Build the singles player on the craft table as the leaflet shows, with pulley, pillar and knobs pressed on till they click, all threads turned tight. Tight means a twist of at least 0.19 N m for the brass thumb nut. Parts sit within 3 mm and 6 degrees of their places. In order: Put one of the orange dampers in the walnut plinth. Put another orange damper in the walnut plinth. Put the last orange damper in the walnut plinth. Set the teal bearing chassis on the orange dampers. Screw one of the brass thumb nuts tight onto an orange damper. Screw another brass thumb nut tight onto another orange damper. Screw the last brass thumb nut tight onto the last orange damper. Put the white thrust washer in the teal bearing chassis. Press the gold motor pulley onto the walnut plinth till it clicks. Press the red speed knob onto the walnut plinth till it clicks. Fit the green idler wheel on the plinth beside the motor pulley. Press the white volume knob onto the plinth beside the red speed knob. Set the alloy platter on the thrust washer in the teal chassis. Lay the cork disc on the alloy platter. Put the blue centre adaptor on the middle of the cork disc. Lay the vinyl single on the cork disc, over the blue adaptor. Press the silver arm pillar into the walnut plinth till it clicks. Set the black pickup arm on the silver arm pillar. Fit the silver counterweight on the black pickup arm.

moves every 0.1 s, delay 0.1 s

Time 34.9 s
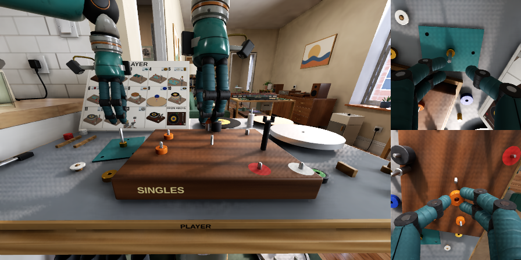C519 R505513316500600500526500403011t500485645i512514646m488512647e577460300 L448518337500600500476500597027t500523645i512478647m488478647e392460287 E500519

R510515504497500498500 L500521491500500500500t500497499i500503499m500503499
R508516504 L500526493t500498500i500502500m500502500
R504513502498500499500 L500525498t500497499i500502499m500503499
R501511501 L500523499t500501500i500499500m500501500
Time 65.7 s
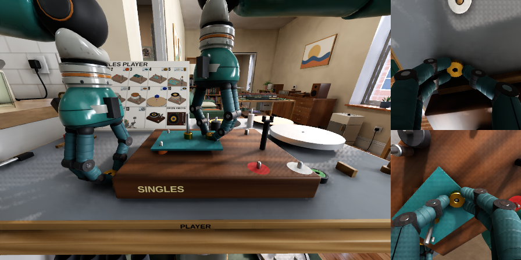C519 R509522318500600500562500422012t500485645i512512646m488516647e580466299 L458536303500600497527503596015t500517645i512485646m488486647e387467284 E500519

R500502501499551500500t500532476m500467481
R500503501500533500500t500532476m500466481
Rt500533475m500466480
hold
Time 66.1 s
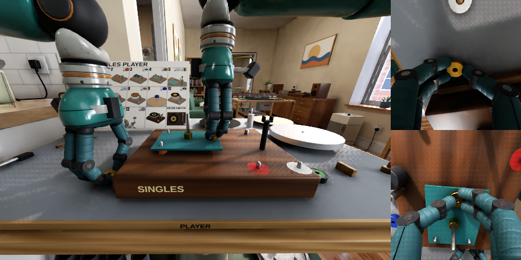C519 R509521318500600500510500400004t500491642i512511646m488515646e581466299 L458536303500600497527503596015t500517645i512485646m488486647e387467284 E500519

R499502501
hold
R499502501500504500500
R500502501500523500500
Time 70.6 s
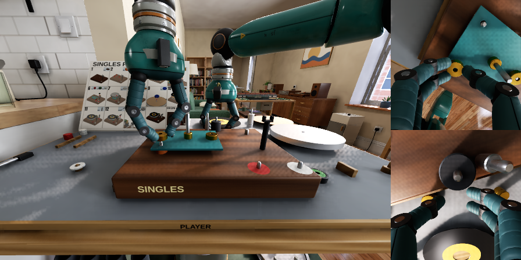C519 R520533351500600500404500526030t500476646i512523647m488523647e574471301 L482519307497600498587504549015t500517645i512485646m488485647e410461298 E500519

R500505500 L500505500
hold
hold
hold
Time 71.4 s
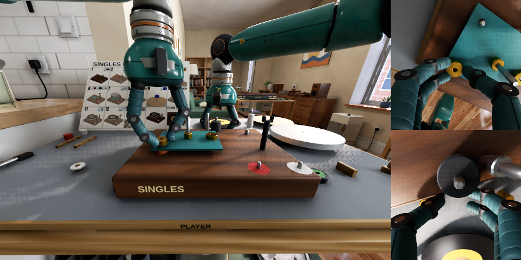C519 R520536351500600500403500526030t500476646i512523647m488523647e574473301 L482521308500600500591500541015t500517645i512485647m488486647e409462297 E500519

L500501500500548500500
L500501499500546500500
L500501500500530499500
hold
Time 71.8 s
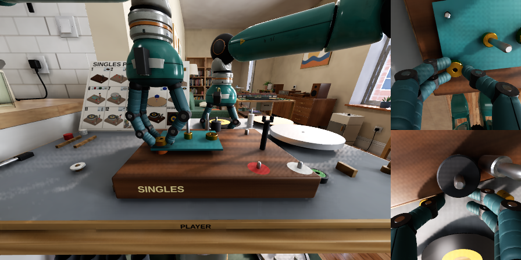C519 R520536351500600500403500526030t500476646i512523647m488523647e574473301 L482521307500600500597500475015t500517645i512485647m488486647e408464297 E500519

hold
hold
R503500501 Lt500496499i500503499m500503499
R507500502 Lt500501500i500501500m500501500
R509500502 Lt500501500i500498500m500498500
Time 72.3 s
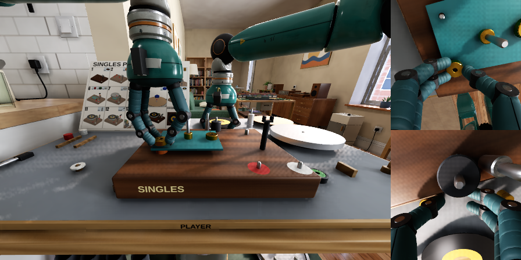C519 R520536351500600500403500526030t500476646i512523647m488523647e574473301 L482521307500600500596500474015t500517645i512485647m488486647e408464297 E500519

R508500502 L499501502t500503500i500497500m500497500
R508500502 L495501507t500503500i500496500m500496500
R509500502 L491501510t500503500i500496500m500496500
R509500502 L490500500t500502499
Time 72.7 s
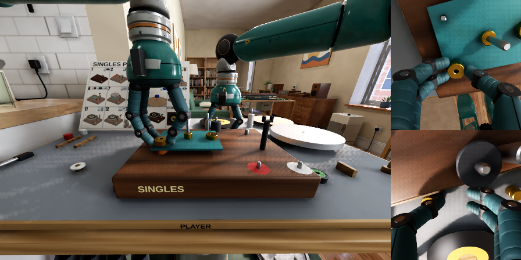C519 R524536352500600500403500526030t500476646i512523647m488523647e577472300 L482521309501600500596500474022t500521646i512482647m488483647e407464297 E500519

R507500501 L491500487500500501500
L497501478t500495498e497496499
R499498500e499496501 L504501479t500493498
R498493500 L514500492t500495499m500499500
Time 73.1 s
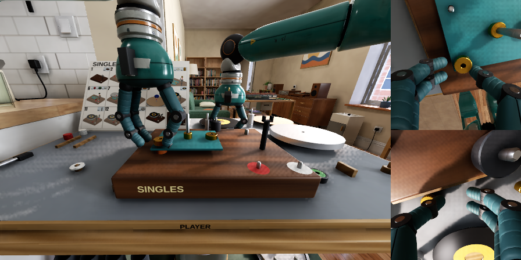C519 R527535352500600500403500526030t500476646i512523647m488523647e579472300 L479521304500600500596500474027t500524645i512480647m488480647e405462296 E500519

R499489501 L519499507t500498500
R501489500 L516500516
R501487500 L510500522t500500501
R501491500 L501500523i500509498
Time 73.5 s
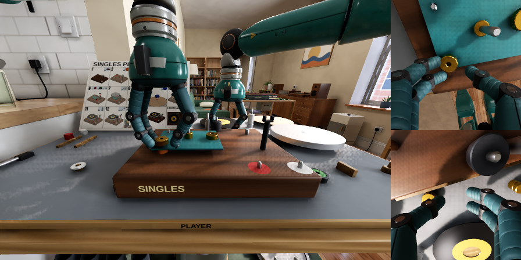C519 R526532352500600500404500526030t500476646i512523647m488523647e579470300 L485521306499600500597501474029t500521645i512472648m488479647e411463298 E500519

R500497500 L495500522
L488500508i500501500m500507498
L484500493m500503499
L485500483
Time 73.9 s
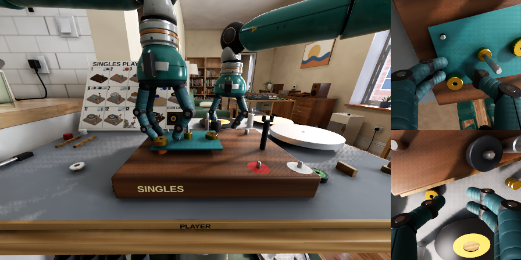C519 R526529352500600500404500526030t500476646i512523647m488523647e579468300 L483521313500600500596500474025t500522646i512480646m488478647e410463297 E500519

L491500479
L497501476m500499500
L503501479t500493498
L513501492
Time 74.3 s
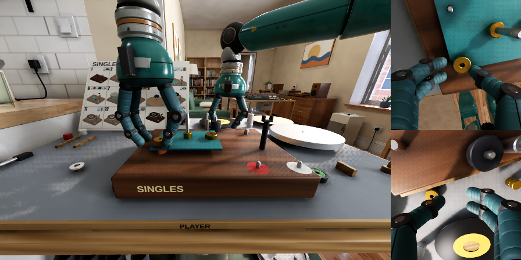C519 R526529352500600500404500526030t500476646i512523647m488523647e579468300 L479521304500600501596500474027t500523646i512479647m488479647e405463296 E500519

L519500507t500499500
L516500517t500501500
L510500522
L501500523i500509498m500501500
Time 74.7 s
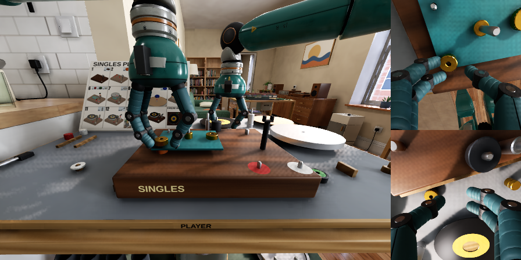C519 R526529352500600500404500526030t500476646i512523647m488523647e579468300 L485521306499600500597501474029t500521645i512472648m488478647e411464298 E500519

L495500522
L488500509i500501499m500507498
L483500493m500503499
L485500483i500499500m500501500
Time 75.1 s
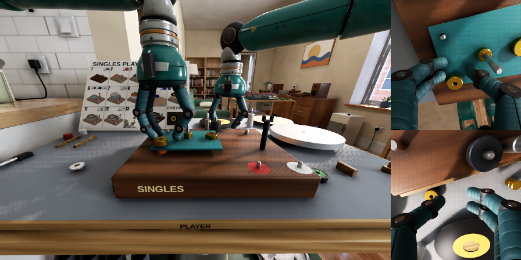C519 R526529352500600500404500526030t500476646i512523647m488523647e579468300 L482521312500600500596500474026t500522645i512480646m488479646e407464296 E500519

L491500479
L497501476t500495499e496496498
L504501480t500492498
L514500493t500495499
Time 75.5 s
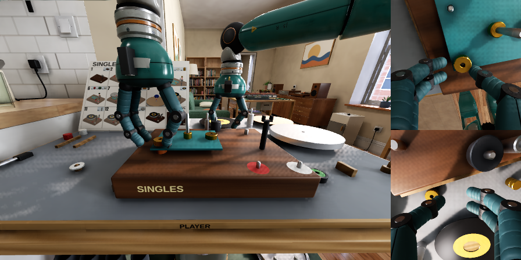C519 R526529352500600500404500526030t500476646i512523647m488523647e579468300 L479521304500600501596500474027t500524646i512479646m488479646e405463296 E500519

L519500507t500499500
L516500516
L510500521
L501500523i500509498
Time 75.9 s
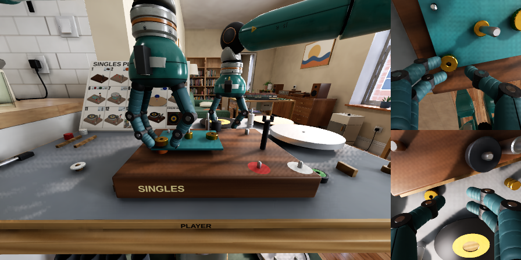C519 R526529352500600500404500526030t500476646i512523647m488523647e579468300 L485521306499600500597501474029t500521645i512472648m488479647e411463298 E500519

L495500523t500501500i500506499
L488500509i500502500m500507498
L484500493i500500501m500503499
L486500483m500501500
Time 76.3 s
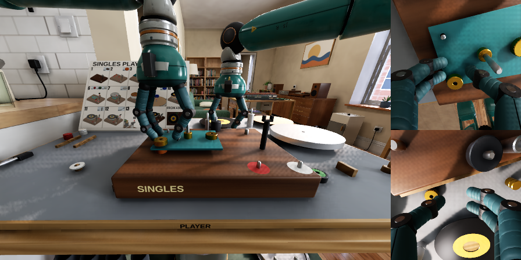C519 R526529352500600500404500526030t500476646i512523647m488523647e579468300 L483521313500600500596500474025t500522645i512480646m488479647e409463297 E500519

L491500479i500499500m500499500
L497501476t500495499
L503501480t500493499
L513501493
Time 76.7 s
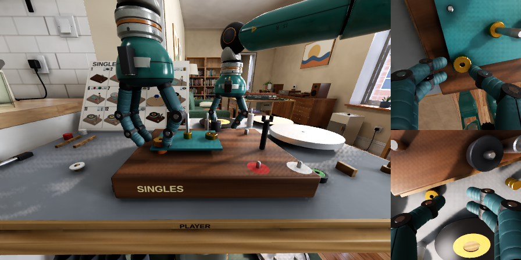C519 R526529352500600500404500526030t500476646i512523647m488523647e579468300 L479521305500600500596500474029t500525646i512479647m488479646e405463295 E500519

L519500507t500499500
L516500516t500501500
L510500521i500506499
L501500523i500509498
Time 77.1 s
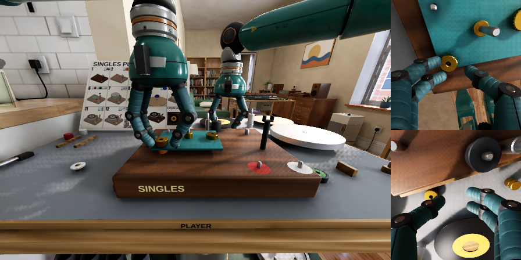C519 R526529352500600500404500526030t500476646i512523647m488523647e579468300 L485521306499600500597501474029t500521645i512472648m488479646e411464298 E500519

L495500522m500506500
L488500509i500501500m500507499
L483500494m500503500e483495493
L485500483
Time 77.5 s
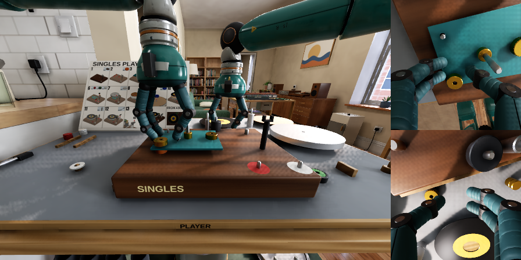C519 R526529352500600500404500526030t500476646i512523647m488523647e579468300 L483521313500600500596500474026t500522645i512480646m488479647e410464297 E500519

L491500479
L497501476t500495499
L504501480t500493499m500499500
L514500492
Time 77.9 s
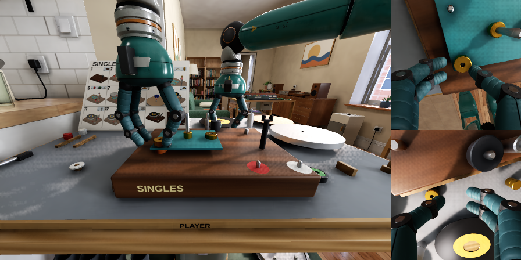C519 R526529352500600500404500526030t500476646i512523647m488523647e579468300 L479521304500600500596500474027t500524646i512479647m488480647e406463296 E500519

L519500507t500499500
L516500517
L510500522t500501500
L501500523i500509498
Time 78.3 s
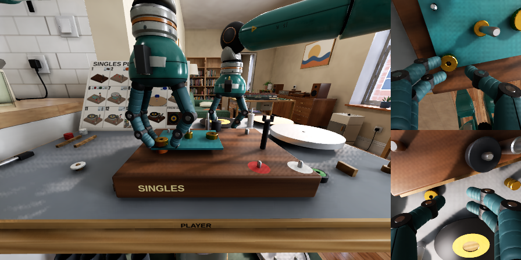C519 R526529352500600500404500526030t500476646i512523647m488523647e579468300 L485521306499600500597501474029t500521646i512472648m488478647e411463298 E500519

L495500521m500506499
L493500502i500501500m500508499
L493500483m500503499
L496500484m500501500
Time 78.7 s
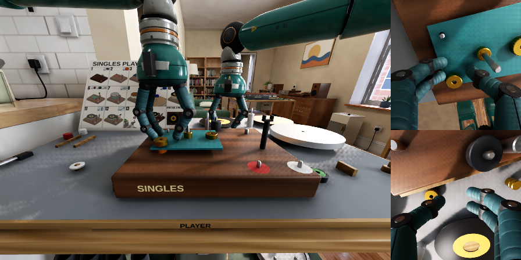C519 R526529352500600500404500526030t500476646i512523647m488523647e579468300 L483521312500600500596500474026t500522646i512480646m488479647e410463298 E500519

L499500494
Lm500499500
L500500500
R500498500 L499500501
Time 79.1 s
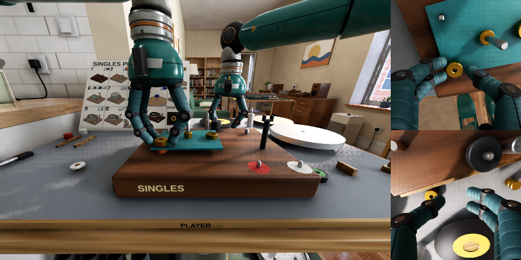C519 R526529352500600500404500526030t500476646i512523647m488523647e579468300 L483521308500600500596500474026t500522646i512479647m488479647e409463297 E500519

R502489500 L495500506
R503481500500497500500 L490500510
R503484500500486500500 L489500500
R503491500500474500500 L491501486
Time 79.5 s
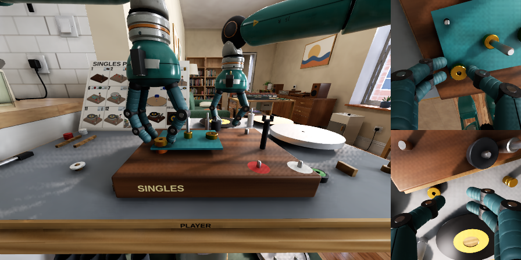C519 R527525352500600500403500525030t500476646i512523647m488523647e579466300 L481521310500600500596500473028t500525646i512479647m488479647e407463297 E500519

R503495500500469500500 L497502478t500494499
R503495500500468500500 L504501479t500492498
R503496500500468500500 L514500492
R504496500500469500500 L519500507t500499500
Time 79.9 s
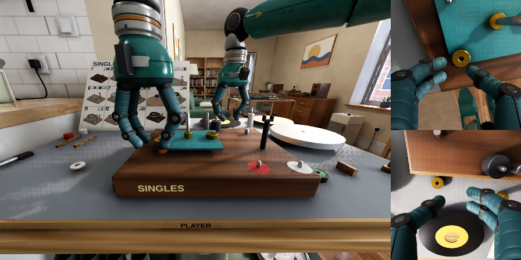C519 R528522352500600500402500483030t500476646i512523647m488523647e580465299 L480521303500600500596500474026t500522646i512479647m488479647e406463296 E500519

R505496500501469500500 L516500517t500501500e515498506
R505496500501468500500 L510500521
R505497500500468500500 L501500523t500501500i500509498
R505498500499468500500 L494500522m500506499
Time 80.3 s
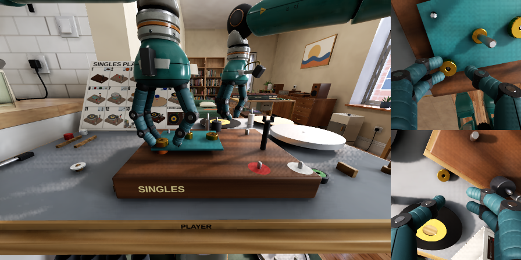C519 R530520352500600500420500440030t500476646i512523647m488523647e582464299 L485521308499600500597501474030t500521645i512476647m488474647e412463298 E500519

R505497501500469501500 L488500509i500501500m500507499
R504496501500469501500 L484500493
R504497499500468500500 L486500483m500501500
R504498500500468500500 L491500479
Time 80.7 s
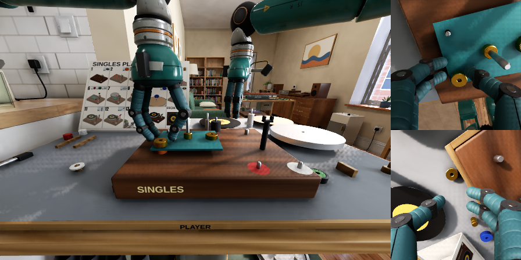C519 R532519352499600499456499410030t500476646i512523647m488523647e583464298 L481521311500600500596500474025t500522645i512480647m488479647e408463297 E500519

R505498500501468500500 L497502476m500499500
R505499500501468500500 L503502479t500495499
R505500500500469500500 L513501492
R506501500500469500500 L519500507t500499500
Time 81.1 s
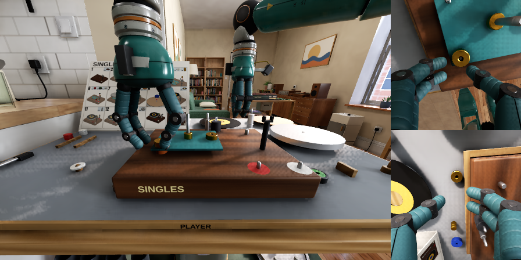C519 R534518352500600499503499400030t500476646i512523647m488523647e584463298 L480521303500600500596500474026t500523645i512479647m488479647e406463296 E500519

R505503500500468500500 L516500517
R504504500500468499500 L511500522
R503505500500468499500 L501500523i500509498
R503505501500469500500 L494500522m500506499
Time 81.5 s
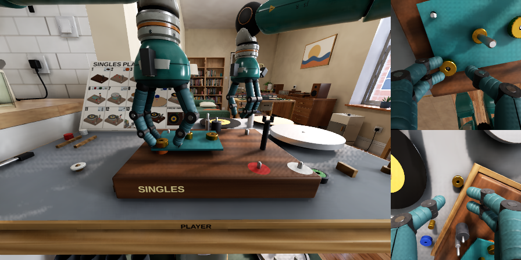C519 R536519352501600498548498412030t500476646i512523647m488523647e585464298 L485521308499600500597501474030t500522645i512476648m488473647e412464298 E500519

R503506501500469500500 L488501509i500501499m500508498
R502505500501468500500 L484500493m500503499
R500504499501468500500 L485499483i500499500m500501500
R501505500500469500500 L491500479e489495495
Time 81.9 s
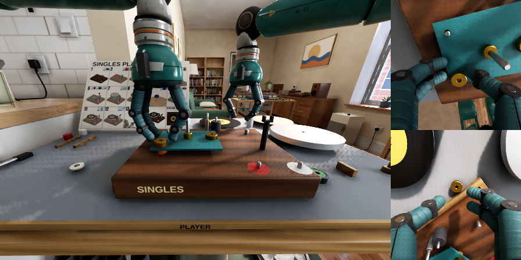C519 R537521352502600499586498449030t500476646i512523647m488523647e586465297 L480521311500600501596500474027t500524646i512480646m488480646e406464296 E500519

R501506500500469500500 L497502476
R500506500500468500500 L504502479t500495499
R500505500500468500500 L513500493
R501506500500469500500e501499499 L519500507t500499500
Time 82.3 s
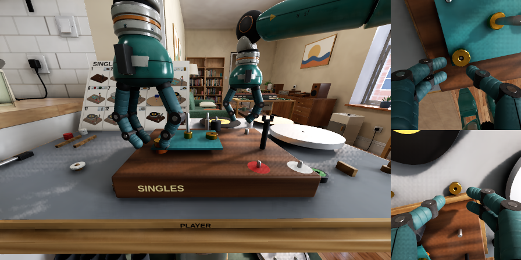C519 R538523352502600500600498493030t500476646i512523647m488523647e586466297 L481521302500600500596500474026t500522645i512479646m488479646e407463297 E500519

R501508500501476500500 L516500516
R500510500501484500500 L511500521
R501509500500492500500 L501502523i500508499
R500502501500497500500 L494501523i500505499
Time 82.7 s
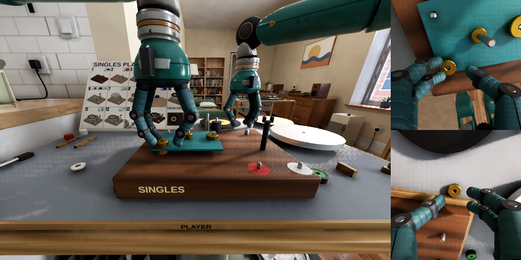C519 R538527352503600501597497523030t500476646i512523647m488523647e587467297 L485521308499600500597501474029t500522645i512475647m488475647e412463298 E500519

L488502509i500502500m500506499
L484500493i500499500m500502500
L486499483i500499500
L491500479
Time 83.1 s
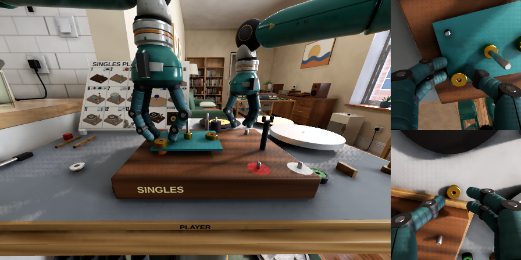C519 R538528352503600501597497526030t500476646i512523647m488523647e586467297 L481521311500600500596500474025t500522646i512480646m488479647e408463296 E500519

L497502476
L504503479t500496499
R500500500 L513501493
L518500507t500499500
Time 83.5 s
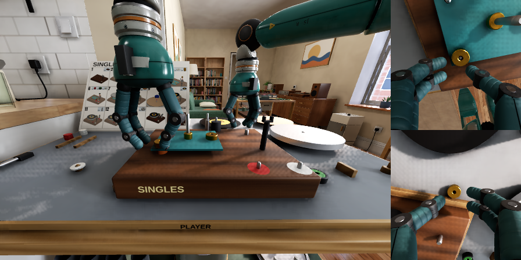C519 R538528352503600501597497525030t500476646i512523647m488523647e587467297 L481521302500600500596500474026t500522645i512479646m488479647e407463296 E500519

L516500516t500501500
L511500521t500501500i500505499
L502500523i500509499
L495500522i500506499
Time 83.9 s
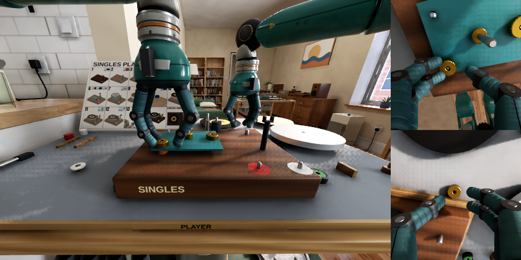C519 R538528352503600501597497525030t500476646i512523647m488523647e587467297 L485521307499600499597501474031t500522645i512475647m488474648e412464298 E500519

L493500503i500502500m500508498
L493500484m500503499
L496499484i500499500m500501500
L499500493
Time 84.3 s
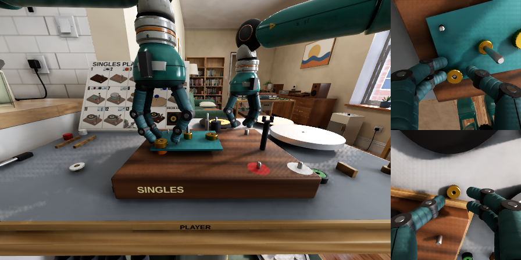C519 R538528352503600501597497525030t500476646i512523647m488523647e587467297 L483521309500600500596500474026t500522645i512480647m488479647e409464297 E500519

Lm500499500
hold
Lt500496500i500504500m500505500
R499497501500498500500 L500500500500501500500t500495500i500505500
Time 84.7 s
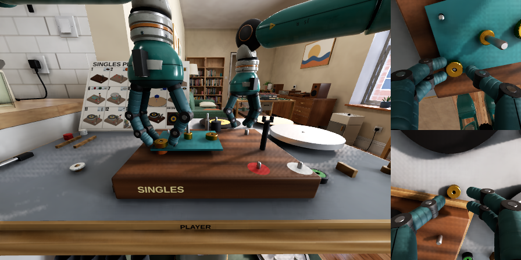C519 R538528352503600501597497525030t500476646i512523647m488523647e587467297 L483521307500600500596500474026t500522645i512479647m488479647e409464297 E500519

R498495502500496501500 L500501500500502500500t500495500i500505500m500505500
R497499504499492502500 L500501500500502500500t500495500i500505500m500506500
R496506504499489502500 L500502500500502500500t500499500i500501500m500501500
R497506503 L500502500500502500500t500484493i500513495m500513495
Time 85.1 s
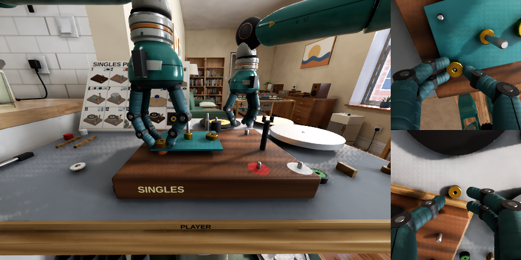C519 R537527353501600500595499532030t500476646i512523647m488523647e586467297 L482521307500600500596500472017t500518646i512483647m488484647e409464297 E500519

L500502500500506500500t500469482i500525488m500526487
L500502500500524500500t500459471i500533481m500534480
L499502500500544500500t500461472e499498500
R501501500500499500500 L499503499500553500500t500467476m500532481
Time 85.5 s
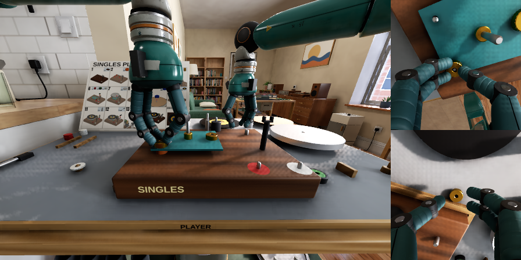C519 R537528354500600500593500537030t500476646i512523647m488523647e585468298 L482521308500600501590500456005t500510642i512488645m488487646e408464297 E500519

L499503499500552500500
L499503500500533500500
L499503500500513500500
hold
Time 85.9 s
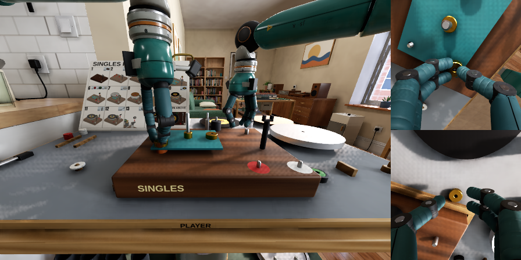C519 R537528354500600500592500538030t500476646i512523647m488523647e585468298 L482521307500600500544500410005t500510642i512488645m488487646e408463297 E500519

hold
R500507501
R500513501
R500515500
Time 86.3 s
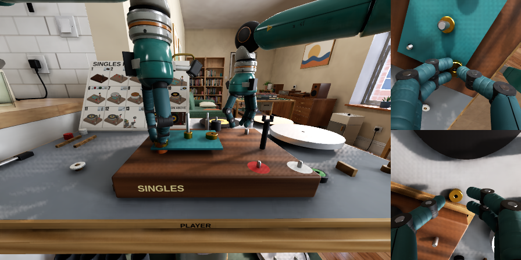C519 R537530354500600500592500538030t500476646i512523647m488523647e585469298 L482521307500600500543500410005t500510642i512488645m488487646e408463297 E500519

R500512500
R500510500
R500508501
hold
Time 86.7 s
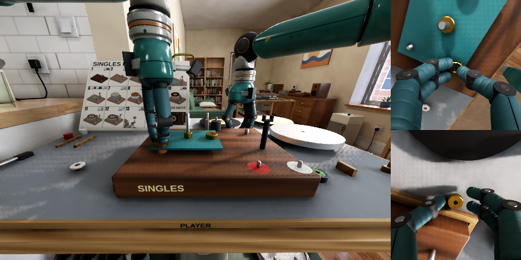C519 R537534354500600500592500538030t500476646i512523647m488523647e585471298 L482521307500600500543500410005t500510642i512488645m488487646e408463297 E500519

R499502500
hold
R500500500
Lt500468477i500529483m500532482
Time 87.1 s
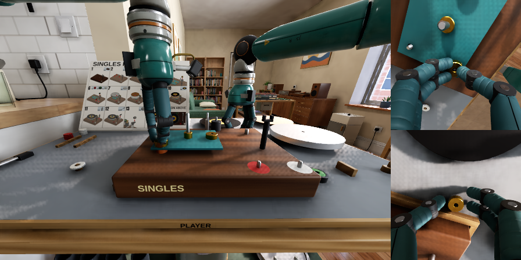C519 R537536354500600500592500538030t500476646i512523647m488523647e585472298 L482521307500600500543500410005t500510642i512488645m488487646e408463297 E500519

R504500500 Lt500477485i500521489m500523488
R507500500 Lt500497498i500504498m500505497
R509500501 L499502500t500512503i500491501m500492500
R509500501 L499501500t500515504i500488502m500490501
